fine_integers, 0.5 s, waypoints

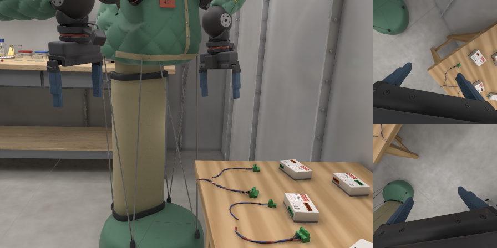R 630 -611 221, -1 2 -100, 40 -91 -3, 110. L 616 -170 186, 12 3 -99, 98 14 12, 110. Camera 1409 -917 390, -76 60 -27, 61 79 4
62968,-61058,22054,-30496,-6446,72,11000,61631,-16979,18622,20131,23141,1523,11000

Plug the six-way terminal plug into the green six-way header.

66360,-56327,21803,-30130,-8823,23,11000,61639,-17014,18663,20131,23140,1527,11000
